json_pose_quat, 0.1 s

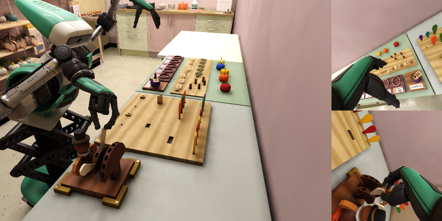R 435 -466 157, 2 -58 -81, 98 -13 12, 15, tips 14 32 125, 24 62 125, 6 61 126, -10 40 61, -22 40 55. L 519 196 312, 0 0 -100, -100 0 0, 96, tips 15 12 123, 21 -106 124, 4 -106 125, -13 -107 122, -28 -104 102. Base. Camera 600 -956 502, 2 86 -52, 100 -1 2
{"right": {"position": [0.435, -0.466, 0.157], "rotation": [0.240, 0.727, 0.615, -0.187], "gripper": 0.015, "thumb": [0.014, 0.032, 0.125], "index": [0.024, 0.062, 0.125], "middle": [0.006, 0.061, 0.126], "ring": [-0.010, 0.040, 0.061], "little": [-0.022, 0.040, 0.055]}, "left": {"position": [0.519, 0.196, 0.312], "rotation": [0.000, 0.707, -0.707, 0.000], "gripper": 0.096, "thumb": [0.015, 0.012, 0.123], "index": [0.021, -0.106, 0.124], "middle": [0.004, -0.106, 0.125], "ring": [-0.013, -0.107, 0.122], "little": [-0.028, -0.104, 0.102]}, "base": [0.000, 0.000, 0.000]}

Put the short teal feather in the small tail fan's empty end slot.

{"right": {"position": [0.436, -0.462, 0.169], "rotation": [0.241, 0.727, 0.615, -0.188], "ring": [-0.010, 0.040, 0.063], "little": [-0.021, 0.039, 0.058]}, "base": [0.000, 0.000, -0.001]}
